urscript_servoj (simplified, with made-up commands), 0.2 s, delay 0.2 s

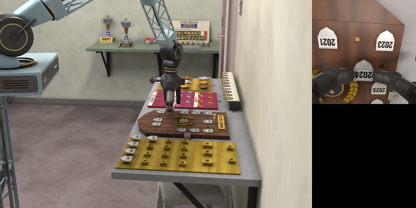R joints -23 57 13 94 -19 30 -33, 656 389 51, 0 4 -100, 18 98 4, 29, tips 0 -28 158, 30 103 173, 0 24 160, -30 103 172. Torso joints 588. Base. Camera 469 -1408 651, 6 95 -30, 100 -7 0
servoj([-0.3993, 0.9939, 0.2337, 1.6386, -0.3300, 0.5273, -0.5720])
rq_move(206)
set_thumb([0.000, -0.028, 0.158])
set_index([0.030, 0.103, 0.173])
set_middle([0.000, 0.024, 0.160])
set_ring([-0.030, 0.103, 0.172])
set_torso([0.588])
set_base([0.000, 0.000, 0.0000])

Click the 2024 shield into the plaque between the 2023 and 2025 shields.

servoj([-0.4438, 1.0574, 0.2342, 1.5283, -0.3254, 0.5605, -0.5521])
rq_move(230)
set_thumb([0.000, -0.026, 0.157])
set_middle([0.000, 0.020, 0.159])
set_ring([-0.030, 0.103, 0.173])
set_base([0.000, 0.000, -0.0001])
